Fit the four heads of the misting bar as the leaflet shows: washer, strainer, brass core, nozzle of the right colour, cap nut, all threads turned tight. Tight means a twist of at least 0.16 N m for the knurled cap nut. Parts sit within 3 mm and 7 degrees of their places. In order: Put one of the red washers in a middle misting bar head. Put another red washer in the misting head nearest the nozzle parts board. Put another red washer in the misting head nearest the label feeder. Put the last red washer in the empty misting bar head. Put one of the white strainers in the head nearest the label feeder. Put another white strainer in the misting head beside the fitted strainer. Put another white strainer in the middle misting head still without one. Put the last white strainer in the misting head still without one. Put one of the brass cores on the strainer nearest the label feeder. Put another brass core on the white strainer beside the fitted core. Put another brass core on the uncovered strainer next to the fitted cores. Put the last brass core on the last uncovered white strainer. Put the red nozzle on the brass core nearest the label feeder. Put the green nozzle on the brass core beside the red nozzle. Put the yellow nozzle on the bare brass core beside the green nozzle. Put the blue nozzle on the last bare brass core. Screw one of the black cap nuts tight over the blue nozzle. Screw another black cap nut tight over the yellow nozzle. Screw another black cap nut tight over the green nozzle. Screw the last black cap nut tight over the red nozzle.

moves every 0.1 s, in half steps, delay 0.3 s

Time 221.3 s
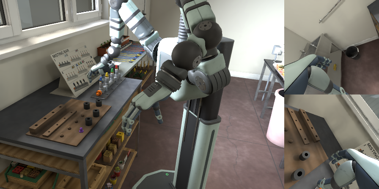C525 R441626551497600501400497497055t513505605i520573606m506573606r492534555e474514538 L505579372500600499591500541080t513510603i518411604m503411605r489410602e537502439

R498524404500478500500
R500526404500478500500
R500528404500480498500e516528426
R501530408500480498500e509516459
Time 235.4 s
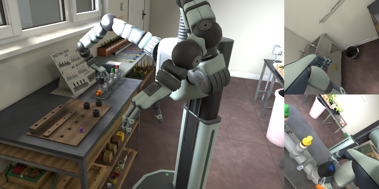C525 R442637587500600500599500485046t513510604i520568605m505569605r491535551e460544566 L505579373500600499591500541080t513510603i518411604m503411605r489410602e537502439

R502498502498388500500
R502498502498388500500
R502498500498388502500
R500498500498386502500
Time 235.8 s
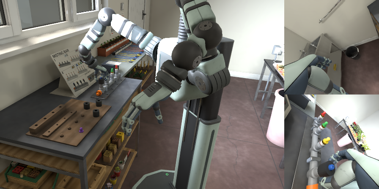C525 R442636587501600500578499563044t512511604i520567605m505568605r492534555e460535553 L505579372500600499591500541080t513510603i518411604m503411605r489410602e537502439

R500498500500388502500
R500498500500390502500
R500500500500400500500e523482538
R500500500500412500500e512492521
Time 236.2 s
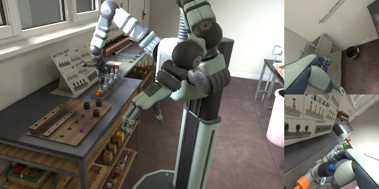C525 R442636587501600499502501600044t513511604i520567605m505568605r491534555e464526548 L505579372500600499591500541080t513510603i518411604m503411605r489410602e537502439

R500498500498416502500e506502520
R500496500498418502500e501514532
R500496502500418502500e506518556
R500498502500412500500
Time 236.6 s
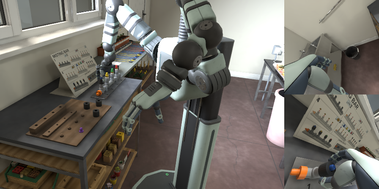C525 R442637587501600500432501574044t513511604i520567605m505568605r491534555e469522554 L505579372500600499591500541080t513510603i518411604m503411605r489410602e537502438

R500500502498400500500
R500500500498392500500
R502500498498388500500
R502500498498384500500
